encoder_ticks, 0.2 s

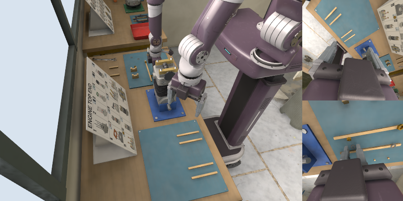R joints 7 58 31 90 -4 0 -4, 387 -227 33, 0 0 -100, 1 -100 0, 24. L joints 13 15 29 105 0 31 31, 398 268 283, 0 0 -100, 70 -72 0, 94. Torso joints 822. Base. Camera 587 657 787, -12 -65 -75, -98 21 -2
2124,2711,2405,3076,2007,2050,2007,24,2199,2216,2381,3243,2049,2396,2397,94,822,0,0,2048

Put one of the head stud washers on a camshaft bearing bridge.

2124,2742,2419,3036,2013,2043,2001,24,2199,2216,2381,3243,2049,2396,2397,94,822,0,0,2048
